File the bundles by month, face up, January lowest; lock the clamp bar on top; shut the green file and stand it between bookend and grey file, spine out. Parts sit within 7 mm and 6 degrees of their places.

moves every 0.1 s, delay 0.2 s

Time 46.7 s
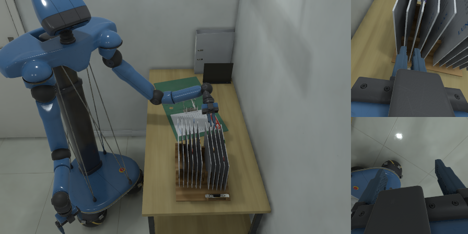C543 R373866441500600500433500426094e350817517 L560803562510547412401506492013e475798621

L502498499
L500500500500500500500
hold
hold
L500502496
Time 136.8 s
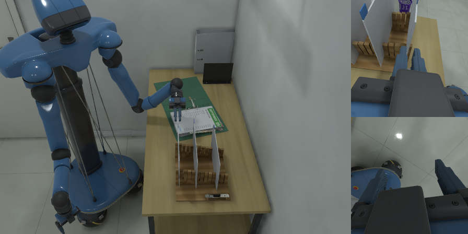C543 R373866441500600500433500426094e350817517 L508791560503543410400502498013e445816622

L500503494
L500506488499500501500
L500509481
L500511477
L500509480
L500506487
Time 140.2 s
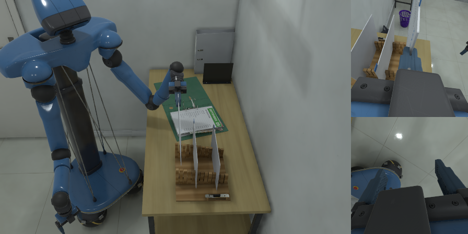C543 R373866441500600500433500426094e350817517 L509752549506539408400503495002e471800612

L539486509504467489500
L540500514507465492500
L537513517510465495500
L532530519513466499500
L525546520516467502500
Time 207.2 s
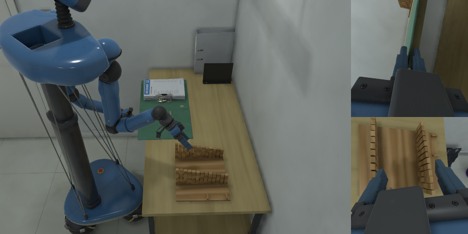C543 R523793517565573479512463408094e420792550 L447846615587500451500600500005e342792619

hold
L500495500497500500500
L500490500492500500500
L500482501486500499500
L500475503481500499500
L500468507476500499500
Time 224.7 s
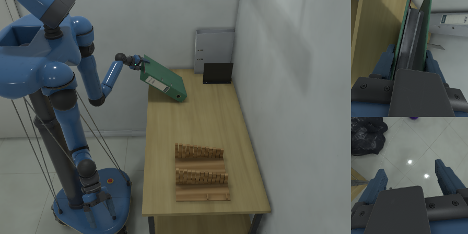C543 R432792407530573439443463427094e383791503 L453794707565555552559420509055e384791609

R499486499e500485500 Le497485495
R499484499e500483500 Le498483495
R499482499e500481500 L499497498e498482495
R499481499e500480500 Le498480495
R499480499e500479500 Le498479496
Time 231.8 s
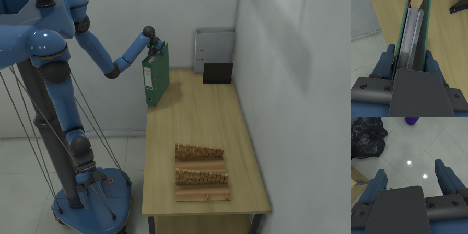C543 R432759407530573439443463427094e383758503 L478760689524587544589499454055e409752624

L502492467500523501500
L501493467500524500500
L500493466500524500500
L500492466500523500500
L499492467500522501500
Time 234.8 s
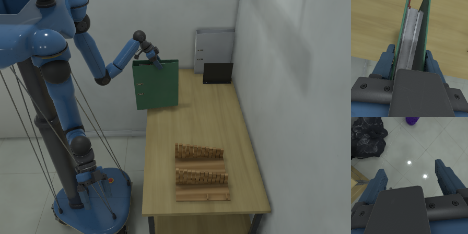C543 R432759407530573439443463427094e383758504 L482760652550586505509500400055e397756615

B501503500
B501503500
B501504500
B501504500
B501504500
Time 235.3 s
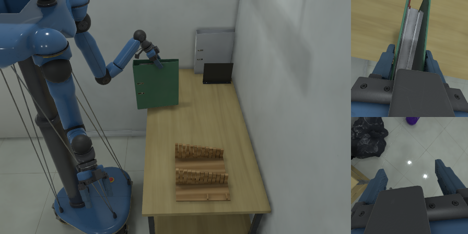C543 R433759409530573439443463427094e384758505 L482760654550586505509500400055e398756616

B501504500
B502505500
B502505500
B502505500
B501505500
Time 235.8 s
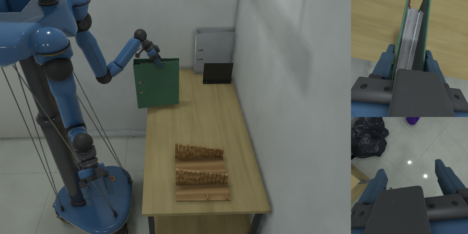C543 R433759412530573439443463427094e384758508 L483760656550586505509500400055e398756619

B501505500
B502505500
B502505500
B502505500
B501505500
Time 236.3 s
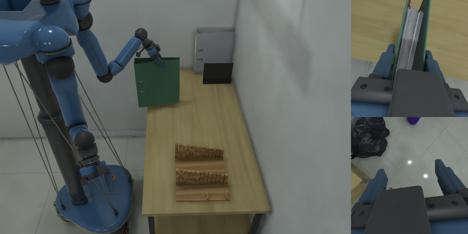C543 R434759415530573439443463427094e385758511 L483760659550586505509500400055e399756622

B502505500
B502505500
B502505501
B501505501
B501505500
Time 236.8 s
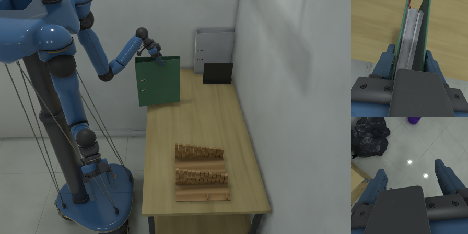C543 R435759417530573439443463427094e386758513 L484760662550586505509500400055e400756624

B501504499
B502504500
B502504500
B501504500
B501504500
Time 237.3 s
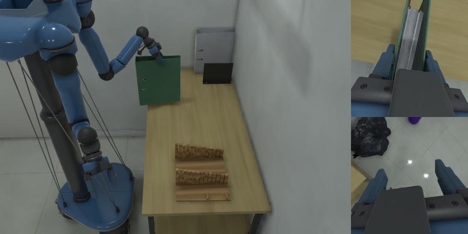C543 R436759420531573439443463427094e387758516 L485760664550586505510500400055e401756627

B501504500
B501503500
B501503500
hold
B501502500
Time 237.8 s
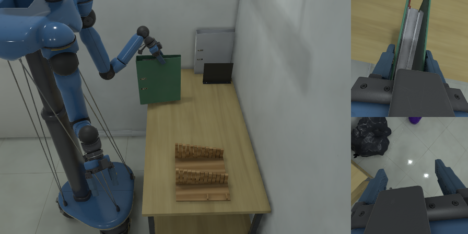C543 R436759422530573439443463427094e387758518 L486760667550586505510500400055e401756629

B501502500
hold
B500501500
hold
B500501500
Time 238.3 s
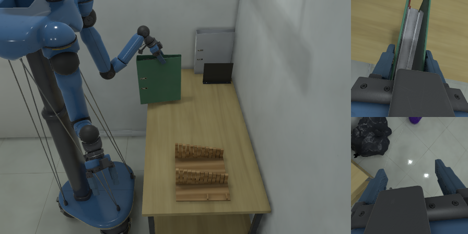C543 R437759423530573439443463427094e388758519 L486760667550586505510500400055e402756630

hold
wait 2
B500501500
hold
B501502500
B501502500
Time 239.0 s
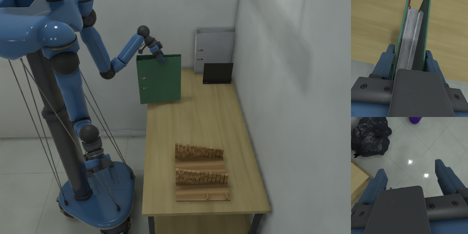C543 R437759423530573439443463427094e388758520 L486760668550586505510500400055e402756631

B501503500
hold
B501503500
B501503500
B501504500
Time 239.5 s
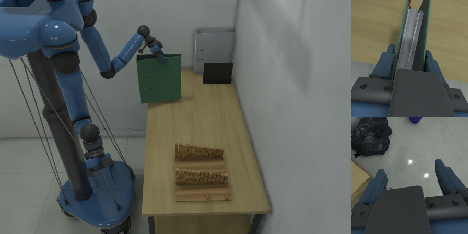C543 R437759425530573439443463427094e388758521 L486760669550586505510500400055e402756632

B501503500
B501504500
B502504500
B502504500
B502504500
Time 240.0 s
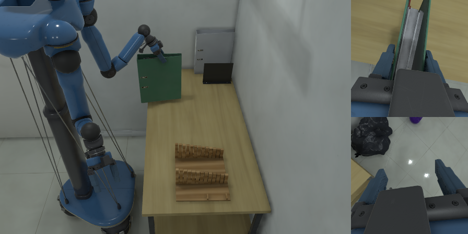C543 R438759426530573439443463427094e388758523 L487760671550586505510500400055e402756634

B501505501
B501505500
B501505500
B502505500
B502505500
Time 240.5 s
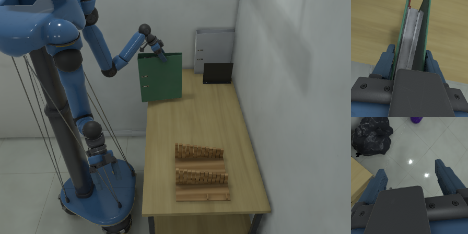C543 R439759429530573439443463427094e389758525 L488760674550586505510500400055e403756636

B502505500
B501505500
B502505500
B502505500
B502505500
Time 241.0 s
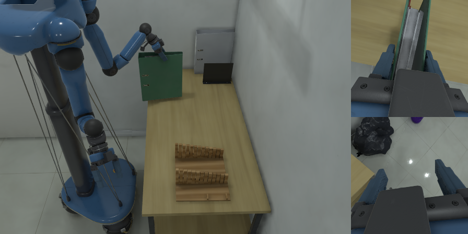C543 R440759432530573439443463427094e390758528 L489760676550586505510500400055e404756639

B501505500
B501505500
B501505500
B502505500
B502505500
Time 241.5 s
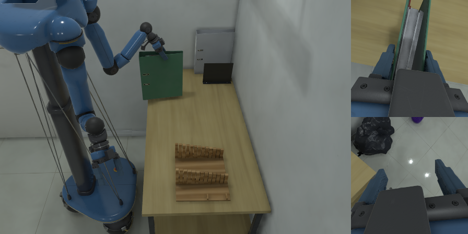C543 R440759435531573439443463427094e391758531 L489760679550586505510500400055e405756642

B502504500
B501504500
B501504500
B501504500
B501503500
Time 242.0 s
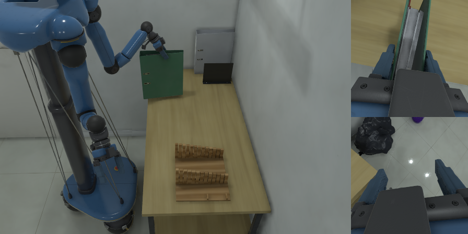C543 R441759437530573439443463427094e392758533 L490760682550586505510500400055e406756644

B501503500
B501503500
hold
B501502500
hold
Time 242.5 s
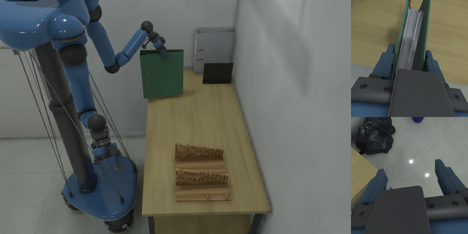C543 R441759439531573439443463427094e392758535 L490760684550586505510500400055e406756646

B501502500
hold
hold
hold
B500501500
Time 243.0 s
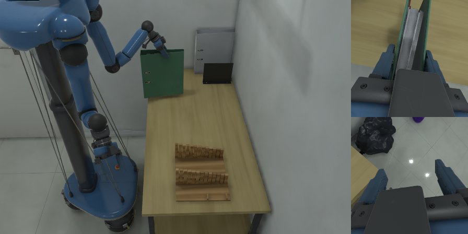C543 R442759440531573439443463427094e393758536 L491760684550586505510500400055e406756647

hold
hold
hold
B500501501
B501502501
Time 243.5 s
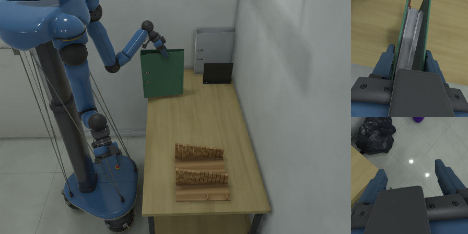C543 R442759440531573439443463427094e392758536 L491760685550586505510500400055e406756647

B501502500
B501502499
B501503500
B501503500
B501503500
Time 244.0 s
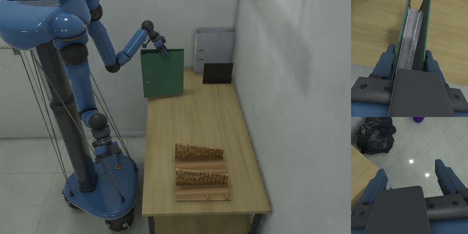C543 R442759441531573439443463427094e393758537 L491760686550586505510500400055e407756648

B501503500
B501504500
B501504500
B501504500
B501504500
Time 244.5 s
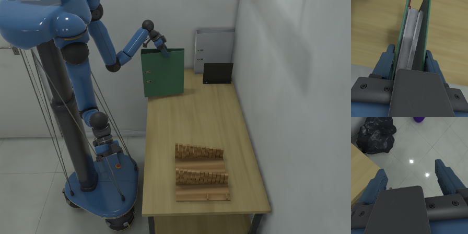C543 R443759443531573439443463427094e393758539 L491760687550586505510500400055e407756650

B502505500
B502505500
B502505500
B501505500
B501505500
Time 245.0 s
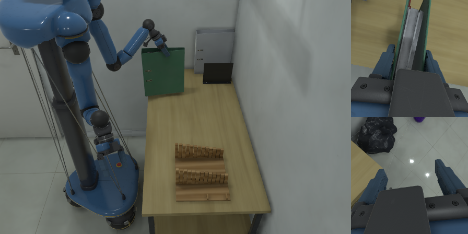C543 R443759445531573439443463427094e394758542 L492760690550586505510500400055e408756653

B501505500
B502505500
B502505500
B502505500
B502505500
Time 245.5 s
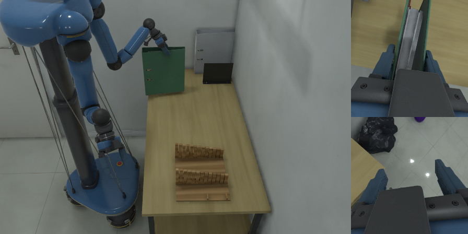C543 R444759448531573439443463427094e395758544 L493760693550586505510500400055e409756655

B502505500
B501505500
B501505501
B502505501
B502505500
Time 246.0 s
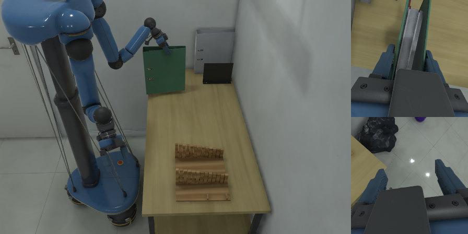C543 R445759451531573439443463427094e396758547 L494760696550586505510500400055e409756658

B501504499
B501504500
B501504500
B502504500
B501503500
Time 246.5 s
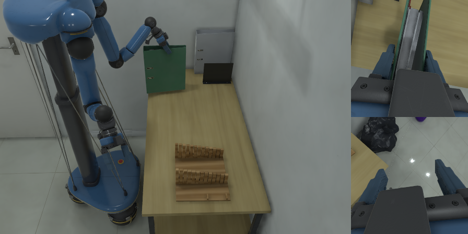C543 R446759454531573439443463427094e396758550 L495760698550586505510500400055e410756661

B501503500
B501503500
B501503500
B501503500
hold
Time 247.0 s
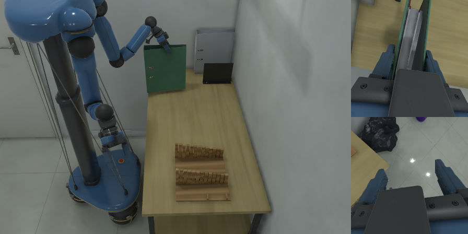C543 R446759456531573439443463427094e397758552 L495760700550586505510500400055e411756663

B501502500
hold
B500501500
hold
hold
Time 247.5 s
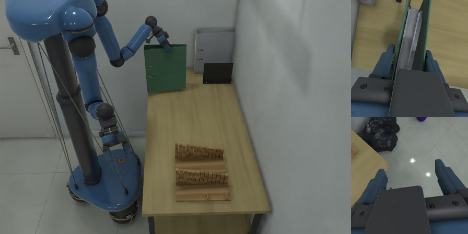C543 R447759457531573439443463427094e397758553 L495760701550586505510500400055e411756664

B500501500
hold
hold
B501501500
hold
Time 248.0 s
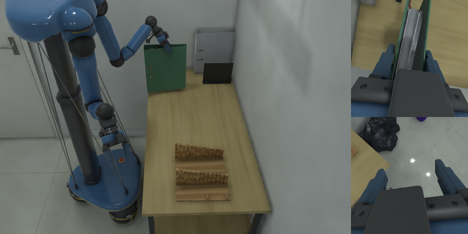C543 R447759457531573439443463427094e397758553 L495760702550586505510500400055e411756664

B501502500
hold
B501502500
B501503500
B501504500
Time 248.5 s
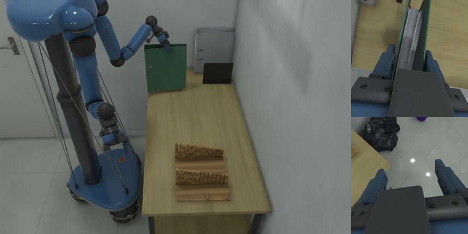C543 R447759458531573439443463427094e398758554 L496760702550586505510500400055e411756665

B501503500
B501503500
B501504500
B501504500
B501504500
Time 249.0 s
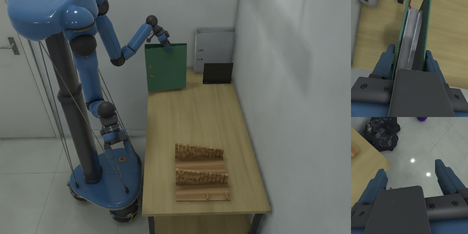C543 R448759460531573439443463427094e398758556 L496760704550586505510500400055e412756667

B501504500
B502505500
B502505501
B502505501
B501505500
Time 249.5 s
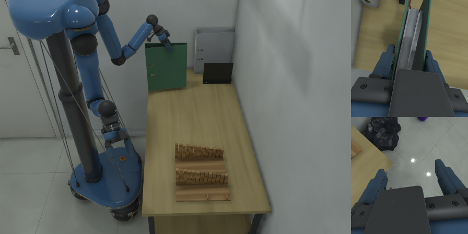C543 R448759462531573439443463427094e399758558 L497760707550586505510500400055e413756669

B501505499
B502505500
B502505500
B502505500
B501505500
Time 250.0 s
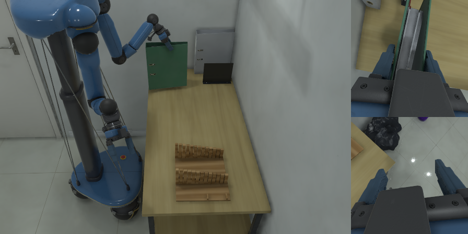C543 R449759465531573439443463427094e400758561 L497760710550586505510500400055e413756672

B502505500
B502505500
B502505500
B501505500
B501505500
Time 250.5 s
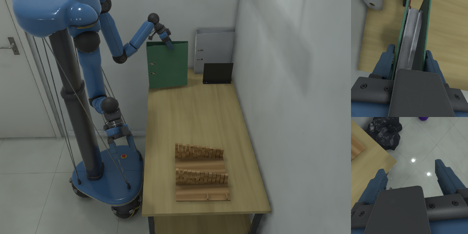C543 R450759468531573439443463427094e400758564 L498760712550586505510500400055e414756675

B501504500
B502504500
B502504500
B501504500
B501504500
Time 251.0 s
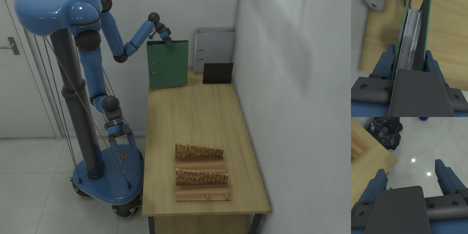C543 R451759470531573439443463427094e401758566 L499760715550586505510500400055e415756677

B501504500
B501503500
B501503500
B501503500
hold
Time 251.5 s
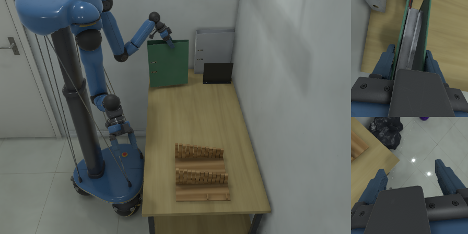C543 R451759472531573439443463427094e402758568 L500760717550586505510500400055e415756679

B501502500
hold
B500502500
hold
hold
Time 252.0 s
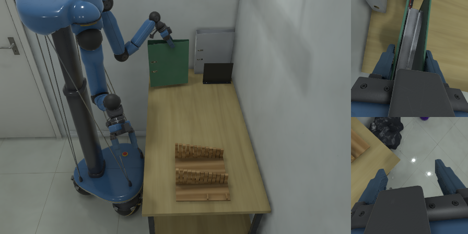C543 R452759474531573439443463427094e402758570 L500760718550586505510500400055e416756681

hold
hold
B501501500
hold
hold
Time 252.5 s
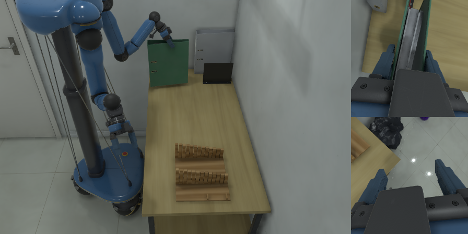C543 R451759474531573439443463427094e402758570 L500760718550586505510500400055e416756681

B500501501
B501502501
B501502500
B501502499
B500503500
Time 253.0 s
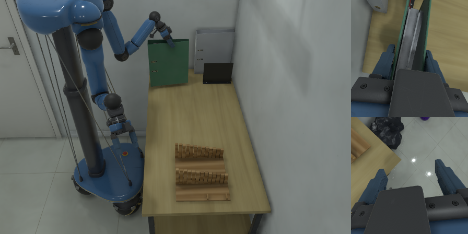C543 R452759475531573439443463427094e402758570 L500760719550586505510500401055e416756682

B501504500
B501503500
B501503500
B501504500
B502504500
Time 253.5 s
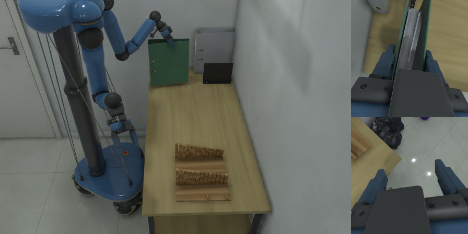C543 R453759476531573439443463427094e403758572 L501760721550586505510500400055e416756683

B502504500
B501504500
B501505500
B501505500
B502505500
